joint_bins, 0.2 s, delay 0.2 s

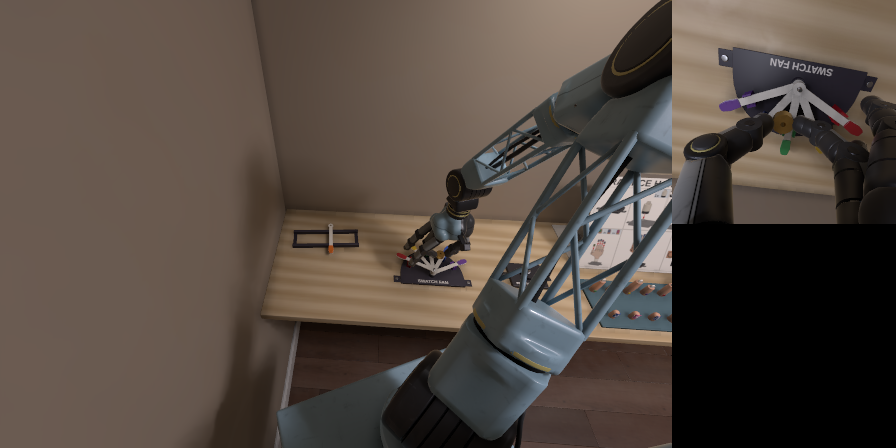R joints 64 36 32 124 -38 30 -78, 480 -325 84, 0 0 -100, 28 96 0, 20, tips 0 -24 175, 30 95 176, 0 20 178, -30 97 176. Torso joints 478. Camera 15 178 869, 64 -22 -74, -32 -95 0

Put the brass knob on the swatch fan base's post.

125 129 125 131 125 124 131 9 128 128 128 128 128 128 128 128 128 128 128 128 128
